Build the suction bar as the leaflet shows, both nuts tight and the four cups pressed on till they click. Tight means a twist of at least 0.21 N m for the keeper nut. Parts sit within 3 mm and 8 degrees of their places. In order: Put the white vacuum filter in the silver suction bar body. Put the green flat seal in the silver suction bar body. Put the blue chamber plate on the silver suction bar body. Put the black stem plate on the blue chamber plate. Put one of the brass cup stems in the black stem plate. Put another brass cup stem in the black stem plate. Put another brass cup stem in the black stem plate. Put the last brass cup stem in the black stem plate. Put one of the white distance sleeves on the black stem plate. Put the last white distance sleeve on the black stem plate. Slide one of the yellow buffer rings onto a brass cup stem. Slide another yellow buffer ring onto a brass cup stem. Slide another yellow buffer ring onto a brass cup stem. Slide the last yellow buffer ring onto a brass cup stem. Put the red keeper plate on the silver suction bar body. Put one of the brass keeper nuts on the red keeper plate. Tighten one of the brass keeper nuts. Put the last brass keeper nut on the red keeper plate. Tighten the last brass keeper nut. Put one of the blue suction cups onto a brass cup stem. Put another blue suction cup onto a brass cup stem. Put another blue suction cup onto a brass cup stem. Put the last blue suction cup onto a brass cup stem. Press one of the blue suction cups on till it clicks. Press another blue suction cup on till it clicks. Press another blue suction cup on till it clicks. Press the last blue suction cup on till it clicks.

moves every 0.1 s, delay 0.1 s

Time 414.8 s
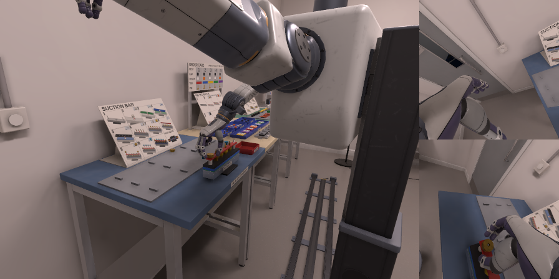C516 R502575457504600491407500462038t515520624i524574626m506574625r490540566l479539559e576492524 L455469376500600500598500482096t515512623i521394624m504394625r487393622l472396602e470466302

R499499501500479500500e486479493
R498500501501478500500e499509501
R499501500500475500500e508535506
R500500500499473500500e509544505
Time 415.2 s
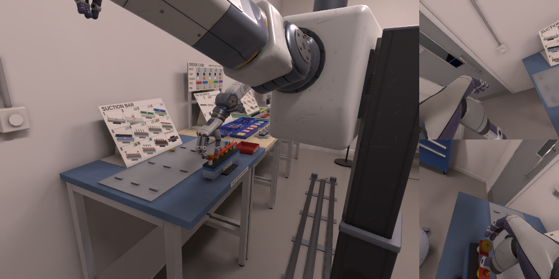C516 R501574457506600493423501436038t515520624i524574626m506574625r490540566l479539559e571484522 L455470375500600500598500482096t515512623i521394624m504394625r487393622l472396602e470466302

R501500500499476500500t500504500i500494500m500495500
R500500500500485500500
Rt500504500i500494500m500495500
R500500499t500503500i500494500m500495500
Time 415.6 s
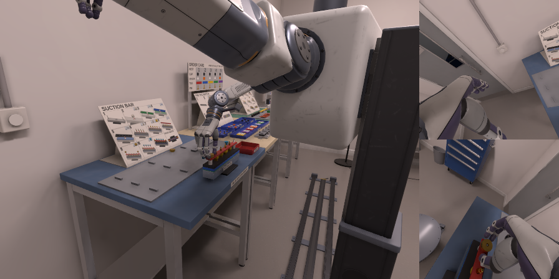C516 R502574458508600494446500416032t515523624i524569626m506570625r490540566l479539559e572497523 L455469376500600500598500482096t515512623i521394624m504394625r487393622l472396602e470466302

Rt500503500i500494500m500495500
Rt500503500i500494500m500495500
Rt500504501i500499500m500494500
Rt500504500m500499499
